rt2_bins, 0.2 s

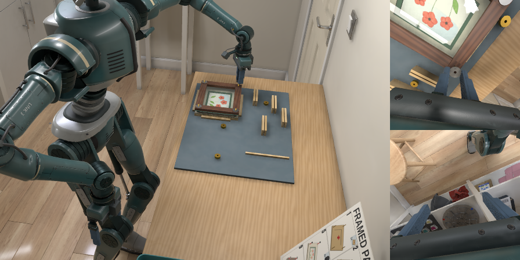R 222 -352 16, 0 -1 -100, 1 100 -1, 110. L 391 520 82, 0 0 -100, -52 85 0, 23. Base. Camera 702 -1020 1003, -25 75 -61, 94 34 4

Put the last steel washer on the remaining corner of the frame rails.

0 128 128 128 128 128 128 0 128 128 124 128 128 128 209 128 128 128
